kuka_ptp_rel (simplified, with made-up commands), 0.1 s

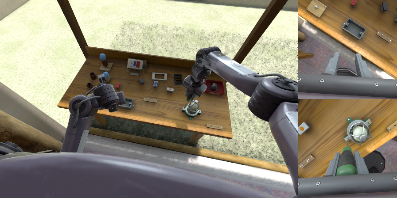R joints 73 9 -96 39 -72 -4 -27, 600 -127 180, 0 0 -100, -55 -83 0, 29. L joints -12 7 4 127 -52 -94 -102, 419 242 274, 37 20 -91, 48 -88 0, 34. Torso joints 923. Base. Head 11 57. Camera 124 14 840, 53 11 -84, 20 -98 0

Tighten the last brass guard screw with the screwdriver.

R: PTP_REL {A1 0.89, A2 0.53, A3 -2.49, A4 1.88, A5 1.21, A6 1.67, A7 -9.89}
R: GRIP(0.2)
